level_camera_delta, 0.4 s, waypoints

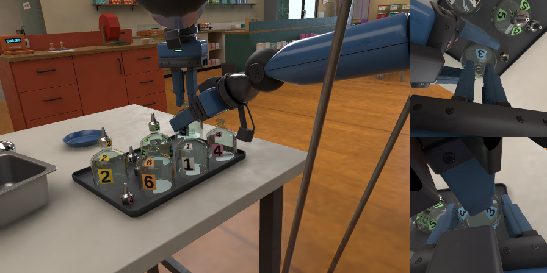R -47 200 668, -67 52 52, 61 0 79, 69. L -49 156 670, 0 100 0, -96 0 29, 17. Base. Camera 282, -2 34 94, 100 5 0

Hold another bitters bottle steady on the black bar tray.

R500500500499500500485 L500500500500500500514 B500500500
